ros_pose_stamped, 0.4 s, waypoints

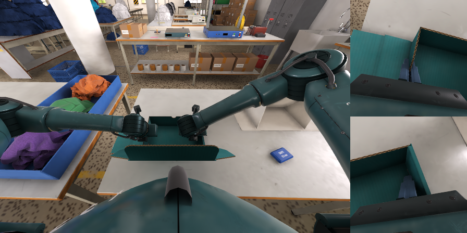R 464 -93 828, 51 -27 -81, -14 -96 24, 0. L 452 137 827, 50 1 -87, 2 -100 1, 3. Base. Head 1 45. Camera 110 2 1288, 71 1 -71, 2 -100 0
right_pose: {position: {x: 0.4639, y: -0.0925, z: 0.8278}, orientation: {x: 0.952, y: -0.034, z: 0.275, w: 0.134}}
right_gripper: {position: 0.0000}
left_pose: {position: {x: 0.4515, y: 0.1373, z: 0.8272}, orientation: {x: 0.966, y: 0.011, z: 0.257, w: 0.000}}
left_gripper: {position: 0.0026}
base: {forward: 0.0000, left: 0.0000, turn_left: 0.000}
head: {pan: 0.018, tilt: 0.786}

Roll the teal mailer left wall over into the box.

right_pose: {position: {x: 0.4658, y: -0.1012, z: 0.8193}, orientation: {x: 0.932, y: -0.046, z: 0.332, w: 0.138}}
right_gripper: {position: 0.0004}
left_pose: {position: {x: 0.4515, y: 0.1410, z: 0.8258}, orientation: {x: 0.965, y: 0.009, z: 0.261, w: 0.000}}
left_gripper: {position: 0.0002}
base: {forward: -0.0001, left: 0.0000, turn_left: 0.000}
head: {pan: 0.019, tilt: 0.784}
